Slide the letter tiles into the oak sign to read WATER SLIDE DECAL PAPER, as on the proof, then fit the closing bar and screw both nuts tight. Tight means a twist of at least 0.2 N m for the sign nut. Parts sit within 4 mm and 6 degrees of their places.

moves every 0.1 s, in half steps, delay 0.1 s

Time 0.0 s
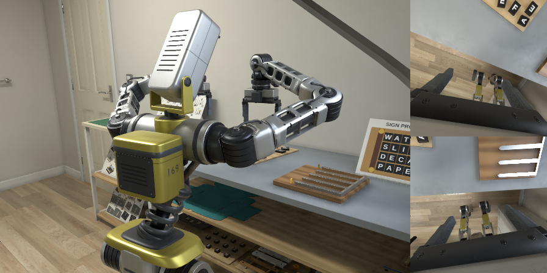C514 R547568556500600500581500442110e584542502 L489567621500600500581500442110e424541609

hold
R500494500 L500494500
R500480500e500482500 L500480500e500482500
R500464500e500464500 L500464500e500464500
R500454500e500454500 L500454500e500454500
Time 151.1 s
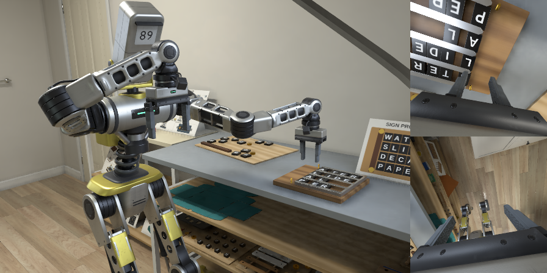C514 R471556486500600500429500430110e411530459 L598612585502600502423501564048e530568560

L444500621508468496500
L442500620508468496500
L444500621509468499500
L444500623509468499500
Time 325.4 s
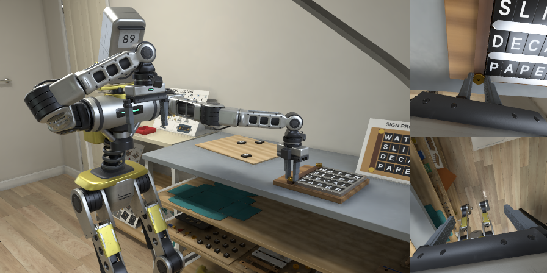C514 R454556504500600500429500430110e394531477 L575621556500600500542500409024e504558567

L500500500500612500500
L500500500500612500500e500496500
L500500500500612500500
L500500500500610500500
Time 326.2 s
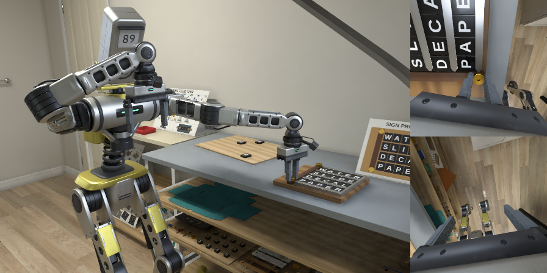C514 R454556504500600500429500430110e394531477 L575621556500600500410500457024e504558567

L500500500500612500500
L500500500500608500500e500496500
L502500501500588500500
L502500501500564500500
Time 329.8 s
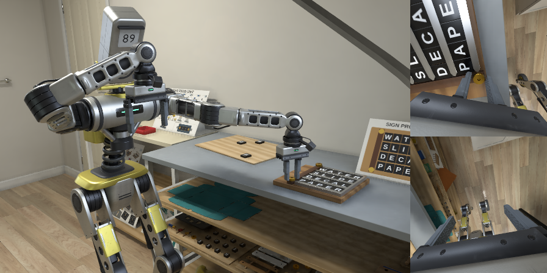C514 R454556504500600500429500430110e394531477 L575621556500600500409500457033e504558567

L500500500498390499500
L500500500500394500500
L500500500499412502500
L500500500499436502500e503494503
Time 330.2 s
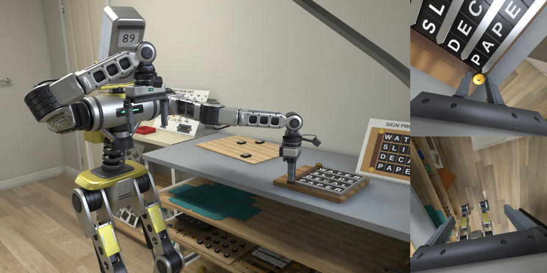C514 R454556504500600500429500430110e394530477 L575621556500600500477500403033e504559567

L500500500500466500500
hold
hold
L500500500500500500500
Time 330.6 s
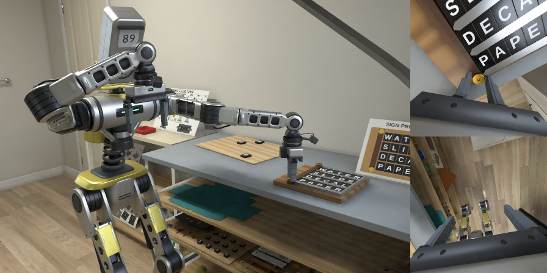C514 R454556504500600500429500430110e394531477 L575621556500600500499500400033e504558567

hold
L500500500500504500480
L500500500500524500500
L500500500500550500500
L500500500500582500500
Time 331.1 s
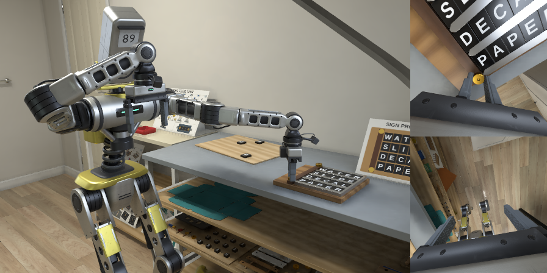C514 R454556504500600500429500430110e394531477 L575621556500600500481500402025e504558567

L500500500500606500500
L499500502500616500500e496496499
L499500502500620500500
L500500500500620500500
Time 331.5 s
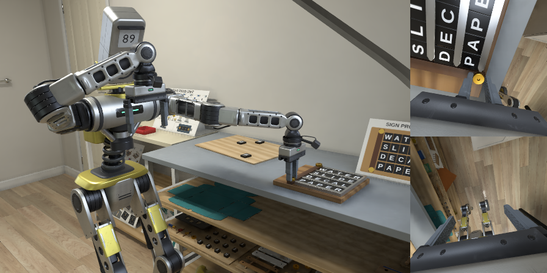C514 R454556504500600500429500430110e394531477 L575621556500600500415500447026e504558567

L500500500500620500500e500498500
L500500500500620500500
L500500500500616500500
L500500500501596498500e499496497
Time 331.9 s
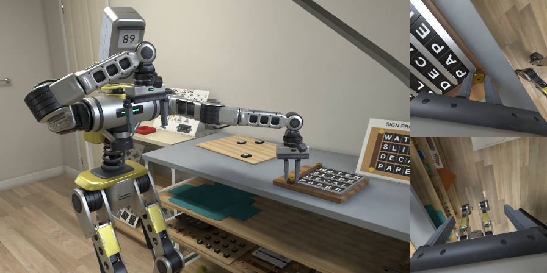C514 R454556504500600500429500430110e394531477 L575621557500600500405500530026e504558567

L500500500500570500500
L500500500500540500500
hold
hold
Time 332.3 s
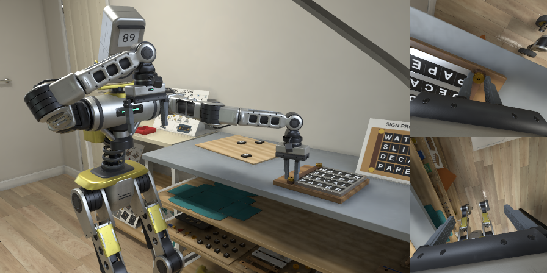C514 R454556504500600500429500430110e394530477 L575621557500600500419500559025e504557567

hold
L500500500500512500500
L500500500500522500500
L500500500500526500500
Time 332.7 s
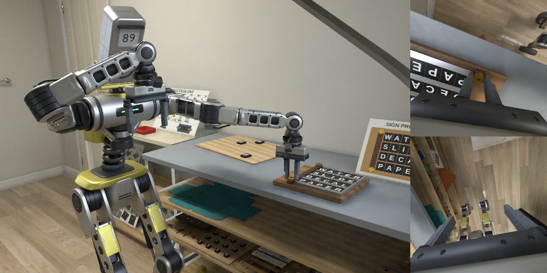C514 R454556504500600500429500430110e394530477 L575621557500600500422500563025e504557567

L500500500500526500500
L500500500500526500500
L500500500500526500500
L500500500500526500500
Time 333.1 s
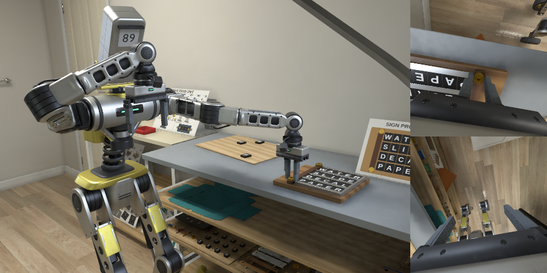C514 R454556504500600500429500430110e394530477 L575621557500600500437500578025e504558567

L500500500500526500500
L500500500500526500500
L500500500500526500500
L500500500500528500500
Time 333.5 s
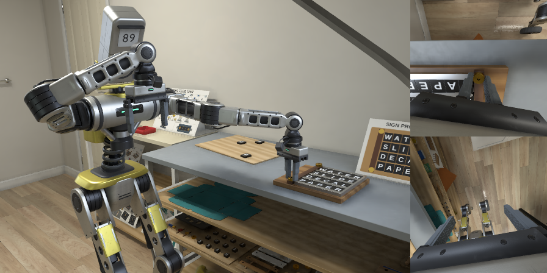C514 R454556504500600500429500430110e394530477 L575621557500600500450500587025e504558567

L500500500500528500500
L500500500500528500500e500492500
L500500500500524500500
L500500500500514500500
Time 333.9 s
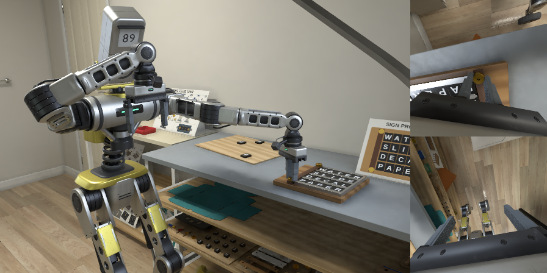C514 R454556504500600500429500430110e394531477 L575621556500600500470500595025e504557567

L500500500500506500500
hold
hold
L500500500500502500515
hold
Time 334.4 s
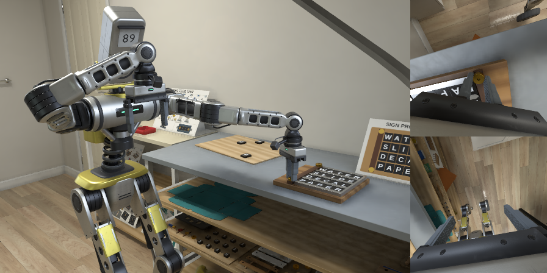C514 R454556504500600500429500430110e394530477 L575621556500600500472500596025e504557567

L500500500500500500500
hold
L500496500
L500490500
L500476500
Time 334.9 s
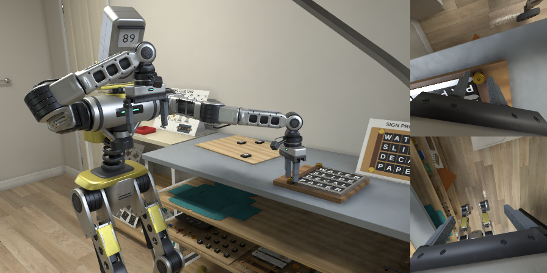C514 R454556504500600500429500430110e394530477 L575621557500600500472500596040e504557567

L500458500
L497446501
L491444503
L482442509
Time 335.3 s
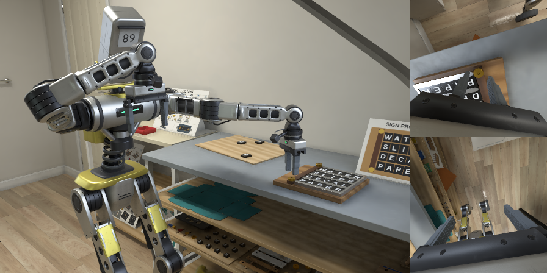C514 R454556504500600500429500430110e394530477 L574611557500600500472500596040e502552566

L474438515
L469438517
L469440517e471462484
L477454514
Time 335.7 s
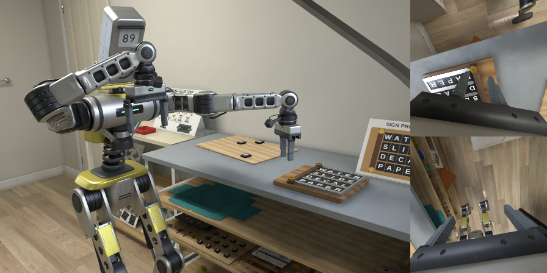C514 R454556504500600500429500430110e394531477 L569598560501600500472500596040e496545562

L487472508
L494488504
hold
hold
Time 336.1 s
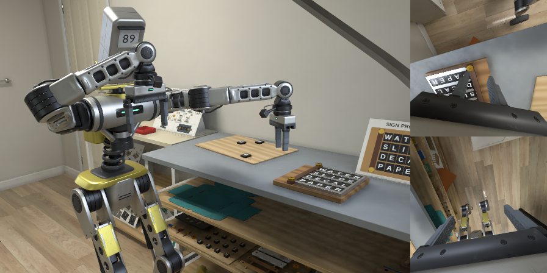C514 R454556504500600500429500430110e394531477 L566592561500600500472500596040e494542561

hold
hold
hold
hold
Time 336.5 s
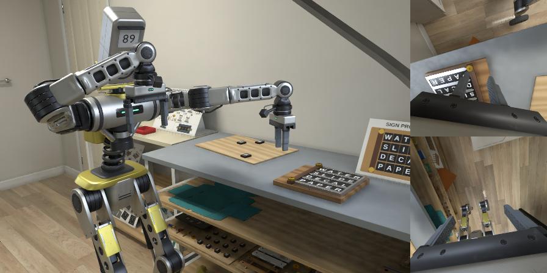C514 R454556504500600500429500430110e394531477 L566592561500600500472500596040e494542561

hold
hold
hold
